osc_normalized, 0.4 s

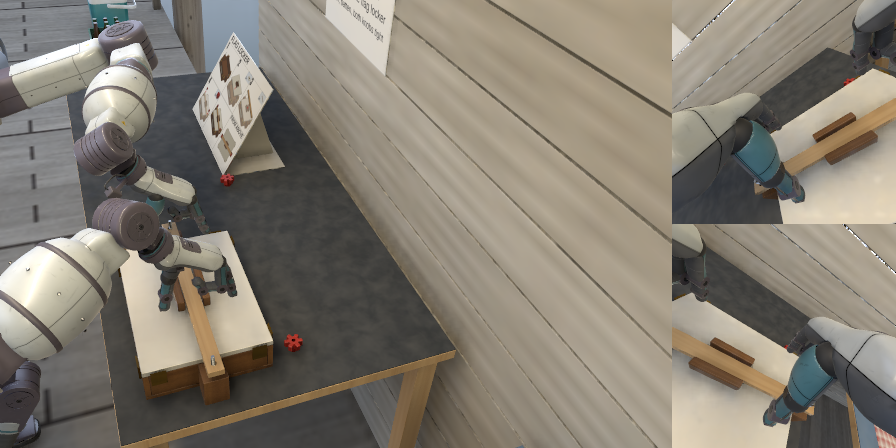R 579 -447 161, -1 0 -100, 100 -1 -1, 78, tips 21 -9 153, 21 124 154, 8 54 93. L 575 -241 162, 2 1 -100, -100 1 -2, 76, tips 21 10 153, 22 -120 156, 9 -54 93. Base. Camera 443 -1332 1050, 33 71 -62, 93 -37 7

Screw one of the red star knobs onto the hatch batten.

[0.000, 0.000, 0.000, 0.000, 0.000, 0.000, 0.15, 0.001, 0.088, 0.002, 0.001, -0.086, 0.000, 0.000, 0.000, 0.000, 0.216, 0.534, -0.071, 0.010, 0.006, -0.080, 0.12, 0.002, -0.090, 0.002, 0.001, 0.081, -0.001, 0.000, 0.000, 0.000, 0.000, 0.000, 0.000]
